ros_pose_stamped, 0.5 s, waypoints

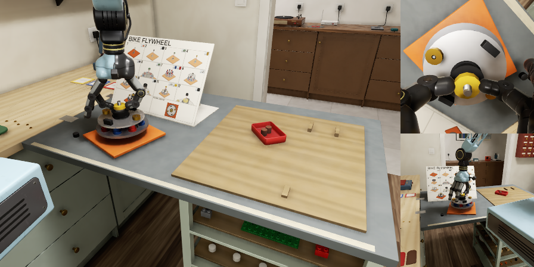R 678 81 109, -3 5 -100, -44 90 6, 32, tips 0 -29 158, 30 94 176, 0 26 160, -30 95 176. Camera -69 -413 474, 84 25 -48, 28 -96 -2
pose: {position: {x: 0.6783, y: 0.0806, z: 0.1087}, orientation: {x: 0.224, y: -0.974, z: -0.028, w: 0.009}}
gripper: {position: 0.0316}
thumb: {thumb_x: 0.0000, thumb_y: -0.0289, thumb_z: 0.1580}
index: {index_x: 0.0303, index_y: 0.0943, index_z: 0.1763}
middle: {middle_x: 0.0000, middle_y: 0.0261, middle_z: 0.1604}
ring: {ring_x: -0.0303, ring_y: 0.0946, ring_z: 0.1760}

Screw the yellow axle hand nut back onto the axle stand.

pose: {position: {x: 0.6785, y: 0.0807, z: 0.1094}, orientation: {x: 0.223, y: -0.974, z: -0.029, w: 0.009}}
gripper: {position: 0.0442}
thumb: {thumb_x: 0.0000, thumb_y: -0.0367, thumb_z: 0.1580}
index: {index_x: 0.0303, index_y: 0.1028, index_z: 0.1718}
middle: {middle_x: 0.0000, middle_y: 0.0337, middle_z: 0.1601}
ring: {ring_x: -0.0303, ring_y: 0.1031, ring_z: 0.1715}
